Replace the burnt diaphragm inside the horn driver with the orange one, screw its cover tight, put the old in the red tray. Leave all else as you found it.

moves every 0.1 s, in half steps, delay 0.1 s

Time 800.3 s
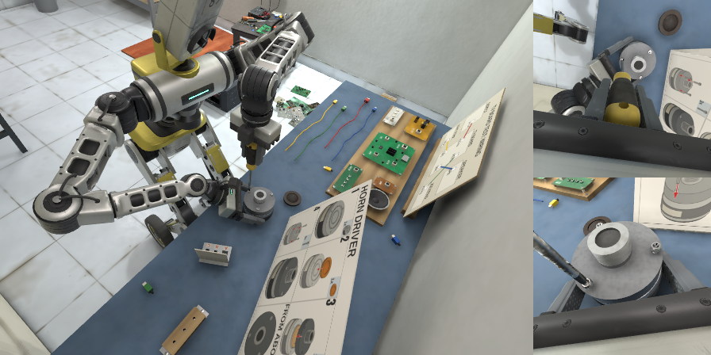C549 R516682376586550508509500400092e406640339 L505636381500600500592500461032e527585450

L500500500500380500500
L502500499500380500500
L503500501500380500500
L503500501500380500500
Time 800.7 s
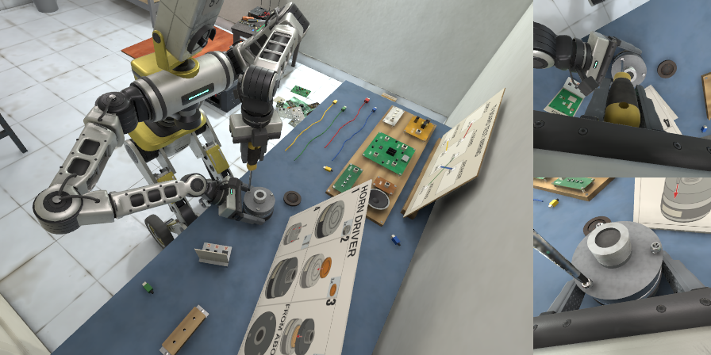C549 R516682376586550508509500400092e406640339 L506636381500600500588500548032e522580452

L501498502502380499500
L501498502502380499500e462478505
L501500502500380500500
L501500502500378500500e474486506
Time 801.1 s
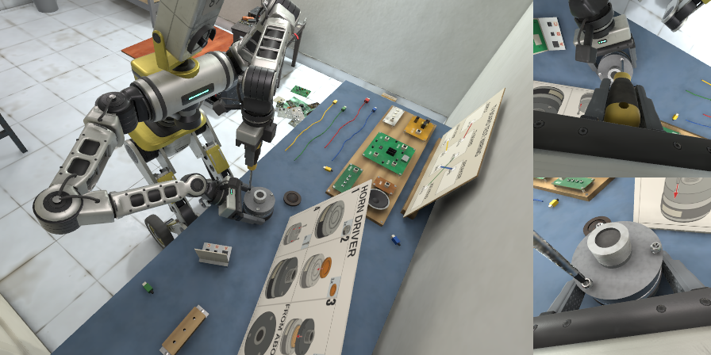C549 R516682376586550508509500400092e406640339 L506636382500600500517500599032e515576453

L501500502500384500500e488494503
L500504500500414500500e503502501
L500508500500456500500
L500506500501526502500e525512497
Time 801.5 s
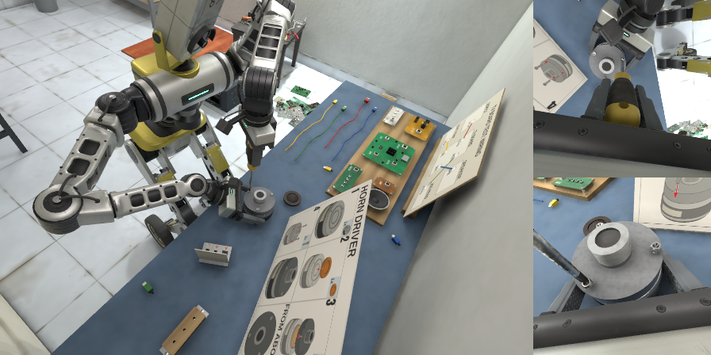C549 R516682376586550508509500400092e406640339 L506636382500600500456500590032e514575453

L502504499500586500500
L502504499500616500500
L500502500500622500500
L499502498500622500500
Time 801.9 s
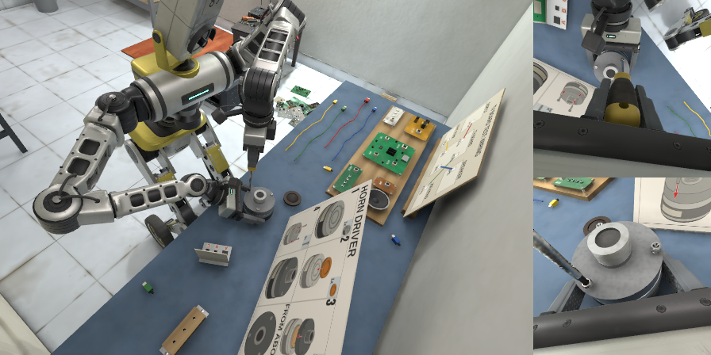C549 R516682376586550508509500400092e406640339 L506637382500600500529500596032e522580452

L499502498500622500500
L499502498500622500500e523524492
L500502500500622500500
L500502500500622500500e517520494
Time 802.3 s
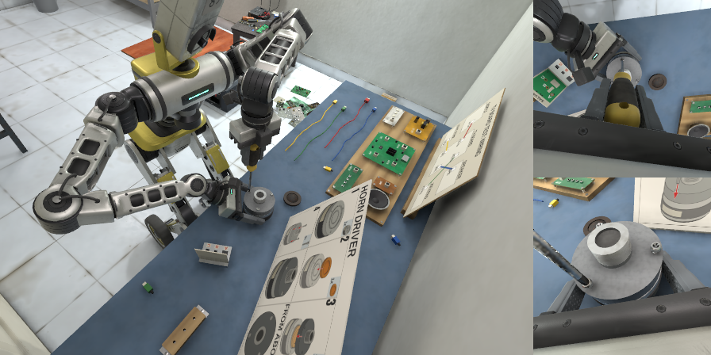C549 R516682376586550508509500400092e406640339 L505637381500600500593500537032e527585450

L500502500500620500500
L498502501500620500500e515518495
L498502501500620500500
L498502501500622500500
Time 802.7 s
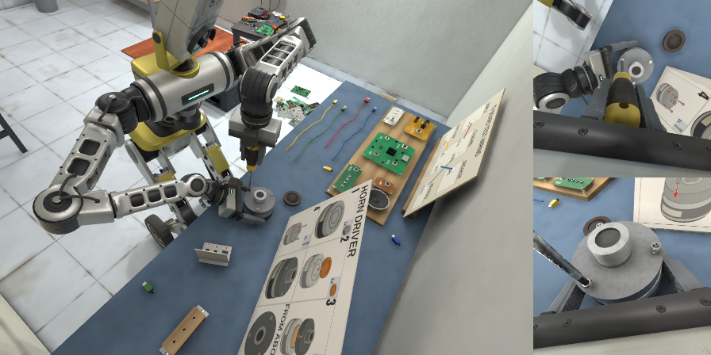C549 R516682376586550508509500400092e406640339 L505637381501600500587500451032e530589448

L499502503501622502500
L501502502501620502500
L499502503501620502500e514520496
L499502503501620502500
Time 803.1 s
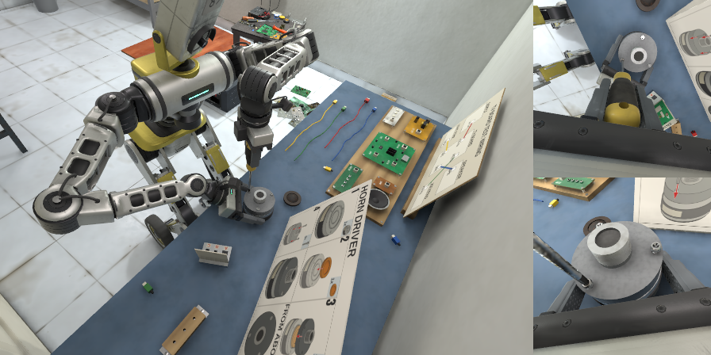C549 R516682376586550508509500400092e406640339 L505637382500600500515500401032e534594447

L499502503500620500500
L501502502501620502500
L501502502501620502500
L501502502500620500500e506518495
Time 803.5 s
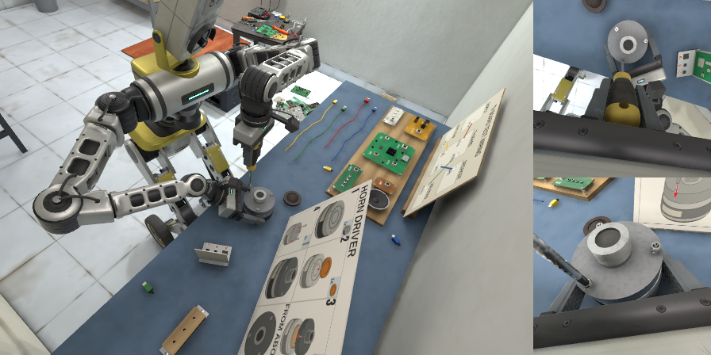C549 R516682376586550508509500400092e406640339 L505637382500600499433500426032e536600445

L501502502502612499500e502506499
L501502502502572499500
hold
hold
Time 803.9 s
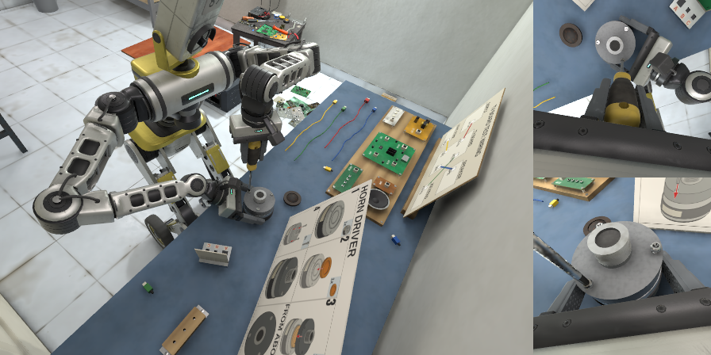C549 R516682376586550508509500400092e406640339 L505637382500600499404500472032e537600445

L501502502503500501500
hold
hold
L499498503502514499500
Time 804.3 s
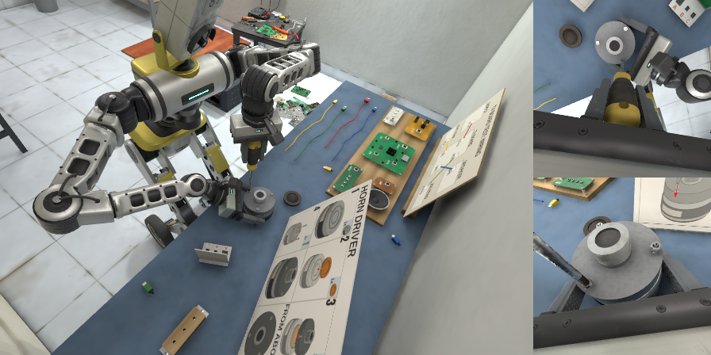C549 R516682376586550508509500400092e406640339 L506637382500600499404499472032e537601445

L499494503502520499500
L500492500503472501500
L500496500503414501500
L497498499500386500500e491476509
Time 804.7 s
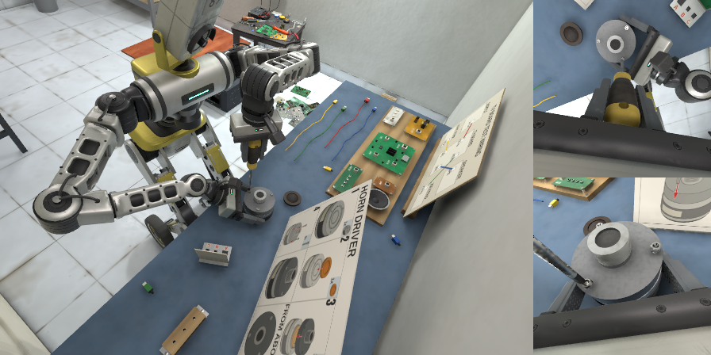C549 R516682376586550508509500400092e406640339 L506636382500600500408500461032e537600445

L497498499500380500500
L499498498500378500500
L499500498500380500500
L499500498500380500500e486474509
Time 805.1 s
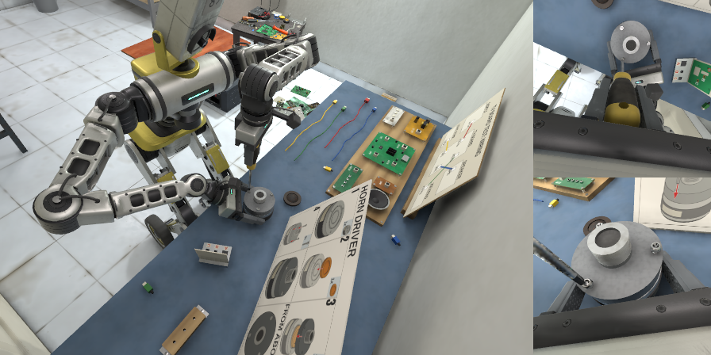C549 R516682376586550508509500400092e406640339 L505636382500600500483500401032e534595447

L499500498500380500500
L501498497500380500500
L501500497500380500500
L501500497500380500500e480474509
